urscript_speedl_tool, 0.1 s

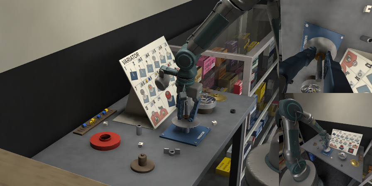R 151 643 1351, -4 98 17, -88 -11 45, 28. Base. Camera 719, 0 38 93, 100 1 0

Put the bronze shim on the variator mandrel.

speedl(in_tool([-0.004, 0.002, 0.003, 0.00, 0.00, 0.00]), a=5)
rq_move(147)
set_base([0.000, 0.000, 0.00])
